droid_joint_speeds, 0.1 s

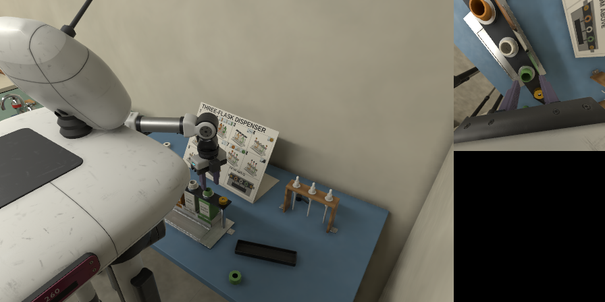R joints -78 106 75 134 69 90 51, 564 45 180, 0 0 -100, 95 -31 -1, 40. Torso joints 627. Base. Camera -49 -482 852, 67 49 -56, 59 -81 -1

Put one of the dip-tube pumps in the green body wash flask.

[0.70, 0.19, 0.12, -0.36, -0.07, -0.07, -0.33, 0.64, 0.000, 0.000, 0.000, 0.00]
